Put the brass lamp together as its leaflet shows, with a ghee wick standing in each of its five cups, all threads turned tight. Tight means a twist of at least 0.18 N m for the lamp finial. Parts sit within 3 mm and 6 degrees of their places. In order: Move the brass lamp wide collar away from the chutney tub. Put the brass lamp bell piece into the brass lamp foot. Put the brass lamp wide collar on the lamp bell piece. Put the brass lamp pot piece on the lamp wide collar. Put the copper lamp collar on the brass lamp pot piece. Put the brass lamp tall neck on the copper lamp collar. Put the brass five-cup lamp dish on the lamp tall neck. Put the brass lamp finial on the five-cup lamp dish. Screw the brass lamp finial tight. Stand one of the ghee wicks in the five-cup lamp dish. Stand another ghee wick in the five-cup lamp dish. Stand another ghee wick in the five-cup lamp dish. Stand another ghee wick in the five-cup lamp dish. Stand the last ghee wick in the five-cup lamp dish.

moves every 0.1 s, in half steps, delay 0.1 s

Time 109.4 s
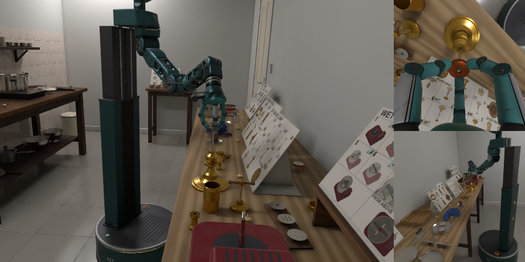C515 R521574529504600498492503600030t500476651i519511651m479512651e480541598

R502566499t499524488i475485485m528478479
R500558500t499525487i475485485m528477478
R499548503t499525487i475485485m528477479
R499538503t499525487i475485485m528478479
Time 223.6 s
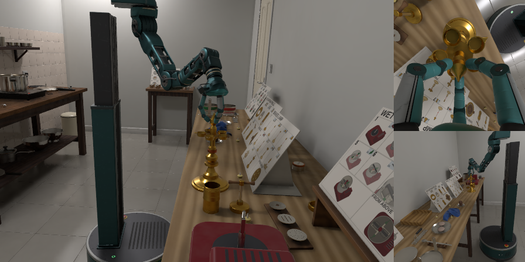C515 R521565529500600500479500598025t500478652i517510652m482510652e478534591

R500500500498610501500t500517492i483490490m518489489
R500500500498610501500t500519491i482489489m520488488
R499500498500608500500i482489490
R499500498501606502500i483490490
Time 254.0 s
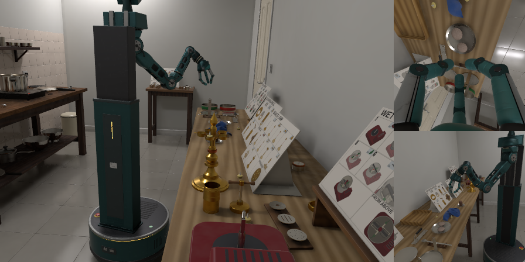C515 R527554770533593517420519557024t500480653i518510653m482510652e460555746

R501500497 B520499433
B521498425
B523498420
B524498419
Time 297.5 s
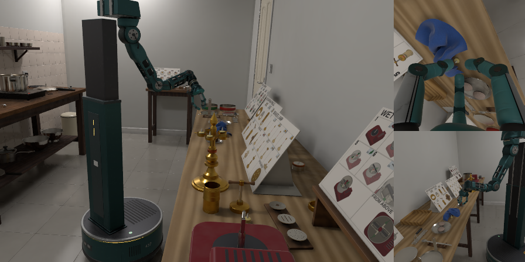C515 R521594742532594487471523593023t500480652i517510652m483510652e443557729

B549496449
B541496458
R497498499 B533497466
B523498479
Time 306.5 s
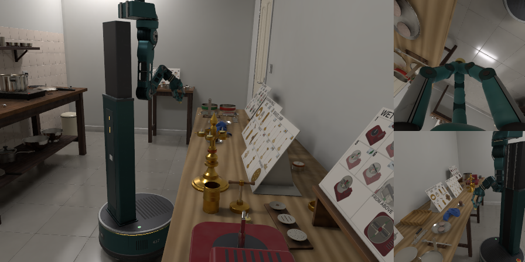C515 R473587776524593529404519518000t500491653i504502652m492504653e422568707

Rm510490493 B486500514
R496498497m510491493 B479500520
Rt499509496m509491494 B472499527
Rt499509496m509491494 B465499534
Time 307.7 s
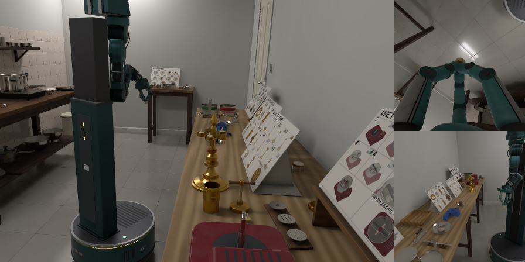C515 R406587756511593535404519480000t500491653i504502652m492504653e382568670

Rt499509496m510490493 B430495570
Rt499509495m510490493 B429495570
Rt499509495m510490493 B429495569
Rt499509495m510490493 B431495568
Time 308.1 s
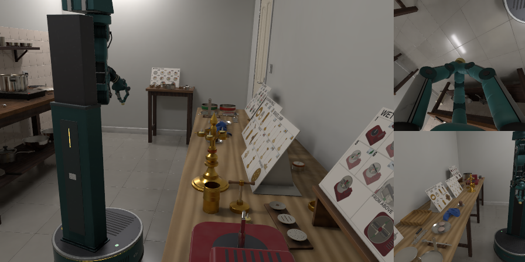C515 R372587733503593537410519460000t500491653i504502652m493504653e367568644

Rt499508496m509491494 B433495566
Rt499508496m509491494 B435496563
Rm509491493 B439496559
Rt499509496m510490493 B443496557
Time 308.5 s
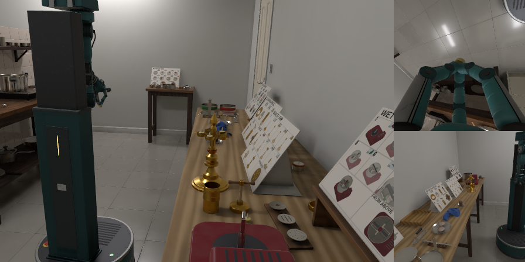C515 R345587704496593537420519443000t500491653i504502652m492504653e359568617

Rt499509496m510490493 B448497552
Rt499509495m510490493 B453497545
Rt499509495m509491493 B459498540
Rt499508495m509491493 B465498532
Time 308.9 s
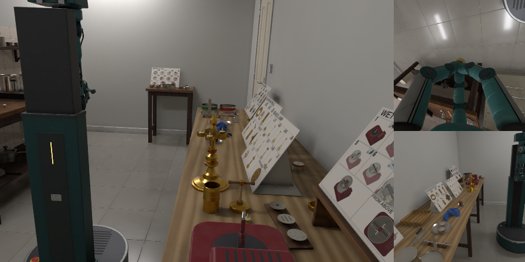C515 R329587679490593536431519431000t500491653i504502652m493504653e356568597

Rt499508496m509491494 B472499526
R502502504t499509496m509491494 B479499518
Rt499509495m509491493 B486499511
R503500505498502501500t499509495m510490493 B494499505
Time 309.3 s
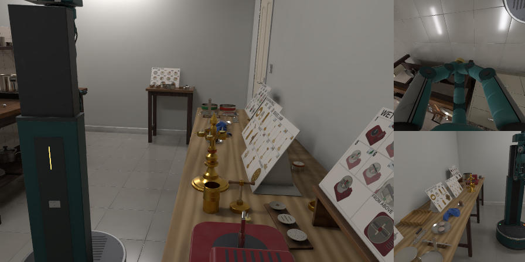C515 R323587666487593535436519426000t500491653i504502652m493504653e356568587

R502500504t499509495m510490493
Rt499508496m509491494
R499502503t499508496m509491494
Rt499509496m509491494
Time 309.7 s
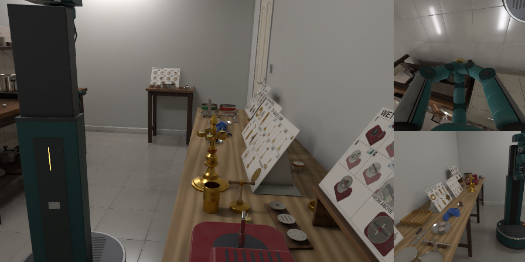C515 R323587666487593535435519426000t500491653i504502652m493504653e356568587

Rt499509495m510490493
Rt499509495m510490493
Rt499509495m510490493
Rt499509496m509491493
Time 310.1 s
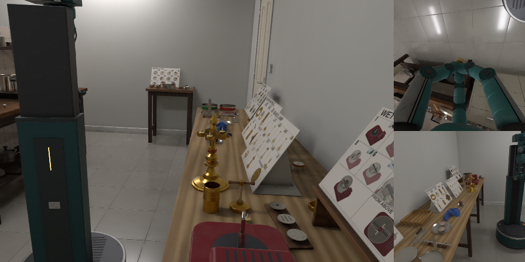C515 R323587665487593535436519426000t500491653i504502652m493504653e356568588

Rt499509496m509491493
Rt499509496m509491493 B500500500
Rt499509495m510491493 B497500497
Rt499509495m510491493 B491500491
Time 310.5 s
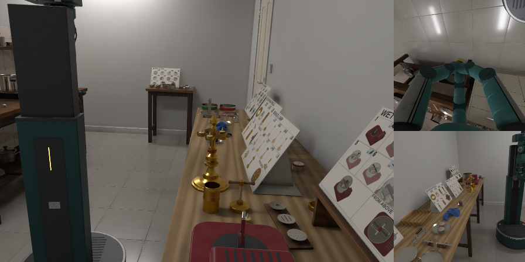C515 R323587666487593535436519426000t500491653i504502652m493504653e356568587

Rt499509495m510491493 B482500481
Rt499508496m509491494 B474501469
Rt499508496m509491494 B466502458
Rt499508496m509491494 B458502451
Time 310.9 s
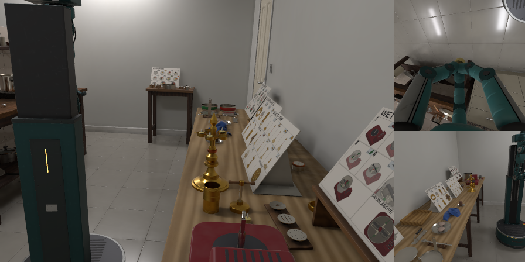C515 R326587660488593535433518428000t500491653i504502652m493504653e357568580

R503498496t499509495m510490493 B451503446
Rt499509495m510490493 B446504440
Rt499509496m510490493 B441505436
Rt499508496m509491493 B437505434
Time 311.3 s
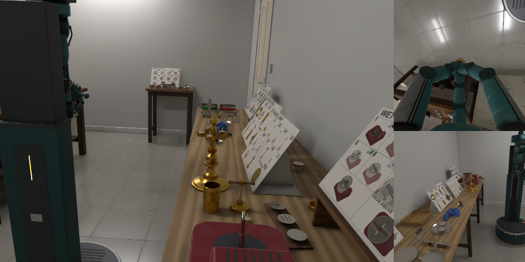C515 R340587642493593536423519438000t500491653i504502652m493504653e359568559

Rt499508496m509491493 B433506432
Rt499509495m510490493 B431506431
Rt499509495m509491493 B430506432
Rt499509496m509491494 B430506433
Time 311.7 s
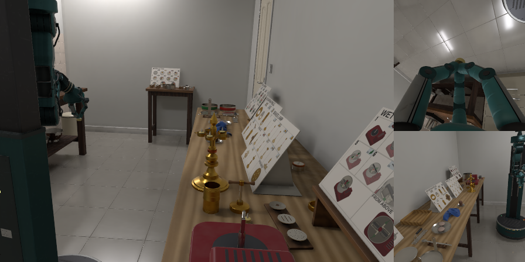C515 R356587610502593537411518458000t500491653i504502652m493504653e354568521

Rt499508496m509491494 B431506434
Rt499508496m509491494 B433506438
Rt499509495m510490493 B436505442
Rt499509495m510490493 B441505447
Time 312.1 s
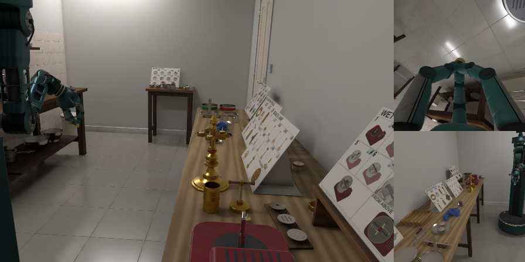C515 R363587578509593536404519477000t500491653i504502652m493504653e343568492

Rt499509495m510490493 B446504451
Rt499508496m509491494 B452504457
Rt499508496m509491494 B458503463
Rt499509496m509491494 B465503470
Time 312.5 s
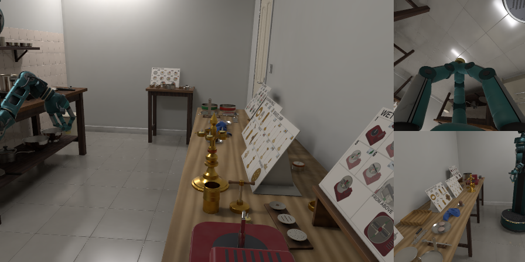C515 R364587553515593534402519492000t500491653i504502652m492504653e331568472

Rt499509496m510490493 B473502478
R500502504t499509495m510490493 B482502488
Rt499509495m510490493 B491502496
Rt499509495m509491493
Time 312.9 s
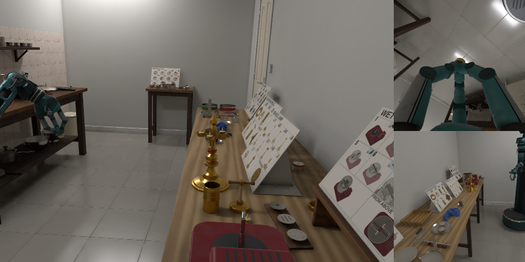C515 R362587542517593533402519499000t500491653i504502652m493504653e325568465

Rt499508496m509491494
Rt499508496m509491494
Rt499508496m509491494
Rt499509496m510490493
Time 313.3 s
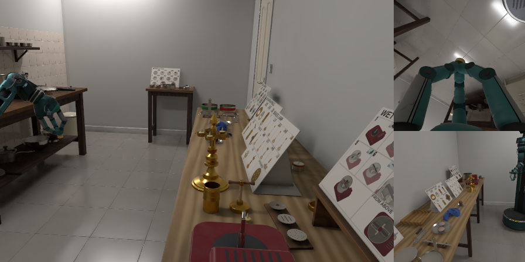C515 R362587543517593533402519498000t500491653i504502652m492504653e326568466

Rt499509496m510490493
Rt499509496m510490493
Rt499509495m510491493
Rt499509495m509491493
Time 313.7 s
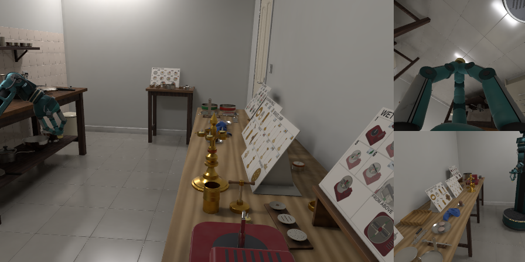C515 R362587542517593533402519499000t500491653i504502652m493504653e326568465

Rt499509495m509491493
Rt499508496m509491494 B501500498
Rt499508496m509491494 B506500492
Rt499508496m509491494 B512500481
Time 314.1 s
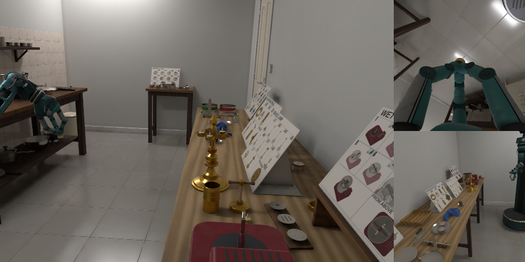C515 R362587542517593533402519499000t500491653i504502652m492504653e326568466

Rt499509496m510490493 B519499467
Rt499509496m510490493 B527499453
R505502502t499509495m510490493 B534498442
Rt499508495m510490493 B539497431
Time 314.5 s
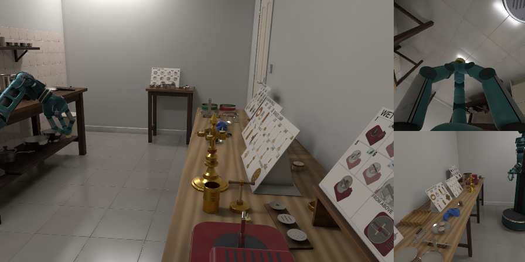C515 R375587546520593531402519506000t500491653i504502652m493504653e335568473

Rt499508495m509491493 B544496424
Rm509491493 B548495420
R504500498t499509495m510491493 B552494417
Rt499509496m509491494 B556493415
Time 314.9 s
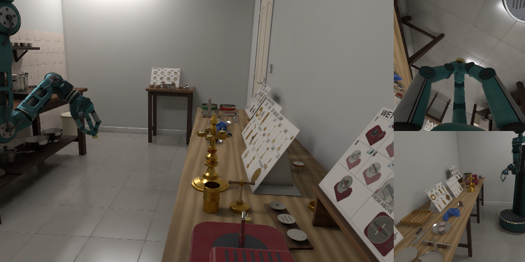C515 R405587545526593527405519526000t500491653i504502652m493504653e352568482

Rt499509496m509491494 B558493415
Rt499509496m509491494 B558493417
Rt499509495m510490493 B558493419
Rt499509495m510490493 B557493423
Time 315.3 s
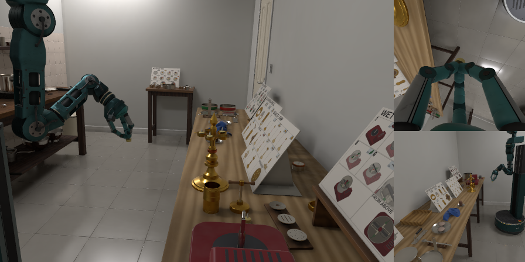C515 R438587537531593520413519546000t500491653i504502652m493504653e369568488

Rt499509495m510490493 B554494428
Rt499508496m509491493 B551494433
Rt499508496m509491493 B547495438
Rt499509496m509491493 B543495446
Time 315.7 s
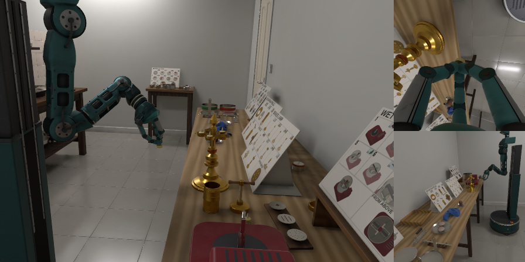C515 R471587521535593512427519566000t500491653i504502652m493504653e391568490

Rt499509496m509491494 B537496453
R496498502t499509496m509491494 B531496462
R496498502t499509496m509491494 B525497472
Rt499509495m510490493 B518497483
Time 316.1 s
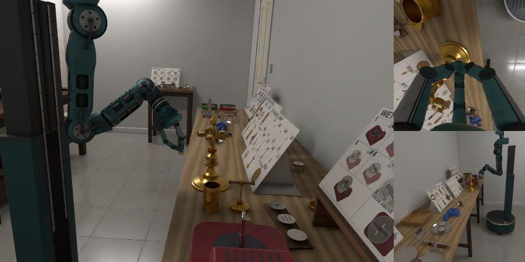C515 R492587504536593506440518578000t500491653i504502652m492504653e410568487

R496500502t499509495m510490493 B510498492
Rt499509495m510490493
Rt499508496m509491494
Rt499508496m509491494
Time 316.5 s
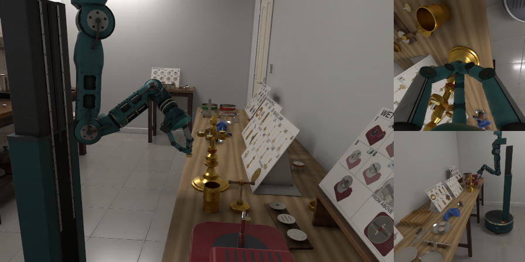C515 R496587502536593505441518579000t500491653i504502652m492504653e413568487

Rt499508496m510491494
Rt499509496m510490493
Rt499509496m510490493
Rt499509496m510491493
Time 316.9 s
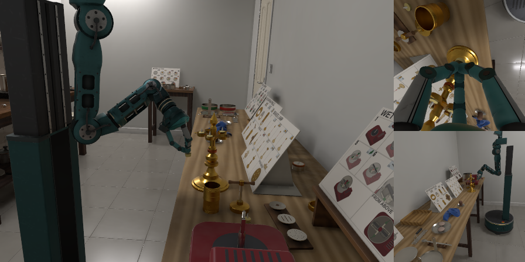C515 R496587502537593505442519579000t500491653i504502652m493504653e412568487

Rt499508495m509491493
Rt499508495m509491493
Rt499508495m509491493
R504496498498500501500m509491493 B500500500
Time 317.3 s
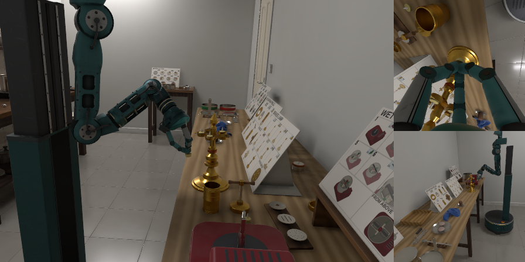C515 R496587502537593505442519579000t500491653i504502652m493504653e412568487

R513480498492496502500t499509496m509491494
R522460500487490504500t499509496m509491494
R532436507483484506500t499509496m509491494
R537420518480478505500t499509495m510491493
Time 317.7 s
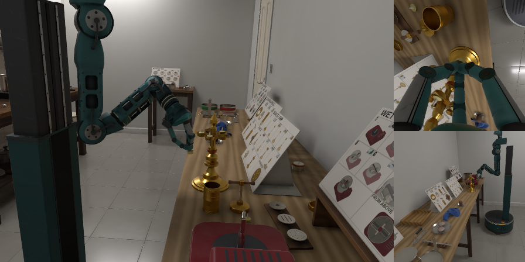C515 R499581502534594500437523575000t500491653i504502652m493504653e422568492

R534414535482472504500t499509495m510490493
R528414549487468504500t499509495m510490493
R522418560490466502500t499508496m509491493
R517424569494464501500t499508496m509491493
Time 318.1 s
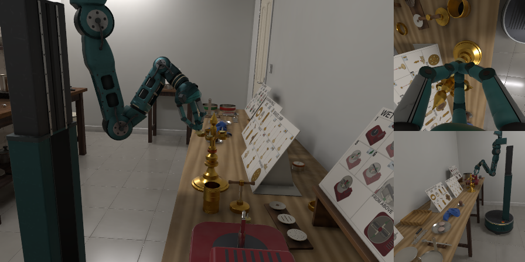C515 R506562510532595496422529556000t500491653i504502652m493504653e442565504

R511434574500464500500t499508496m509491493
R508442574504464498500t499508496m509491494
R513450569506464499500t499509496m509491494
R522464565509464500500t499509496m509491494
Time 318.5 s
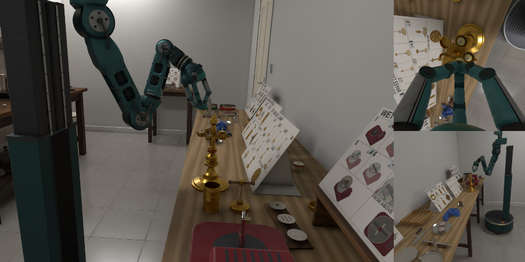C515 R509548527533594505410530533000t500491653i504502652m493504653e454558515

R533498555513466505500t499510495m510490493
R539534544518470509500t499510495i499499499m511489492
R527564529515476508500t499511494i497498498m512488491
R513578518512480506500t499511494i497498498m512488491
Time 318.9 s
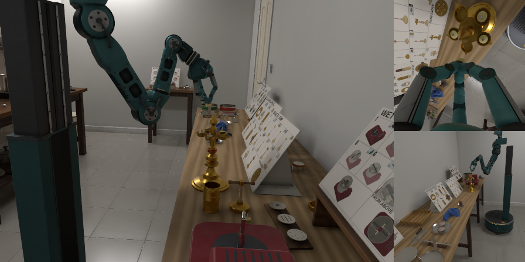C515 R516550538525595520404523512000t500491653i504502651m493504653e456559511

R504568503507488501500t499511494m512489491
R499548494502494499500t499511495i498498499m512489492
R499526494t499509495i499499500m510490493
Rt499508496i500499500m509491494
